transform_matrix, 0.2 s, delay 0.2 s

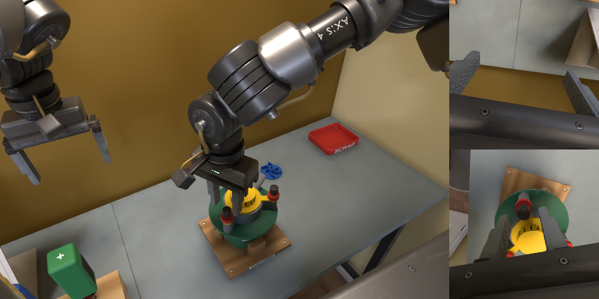R 401 100 995, 0 0 -100, 83 55 0, 38. L 533 343 1087, 0 0 -100, 0 100 0, 110. Camera 70 231 1432, 71 -29 -65, -41 -91 -4
right matrix: -0.553 0.833 -0.001 0.401 0.833 0.553 -0.001 0.100 0.000 -0.001 -1.000 0.995; gripper: 0.038
left matrix: -1.000 -0.001 -0.001 0.533 -0.001 1.000 -0.001 0.343 0.001 -0.001 -1.000 1.087; gripper: 0.110

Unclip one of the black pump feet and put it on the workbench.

right matrix: -0.553 0.833 0.001 0.401 0.833 0.553 0.000 0.099 -0.001 0.000 -1.000 0.975; gripper: 0.036
left matrix: -1.000 -0.001 -0.001 0.532 -0.001 1.000 -0.001 0.343 0.001 -0.001 -1.000 1.087
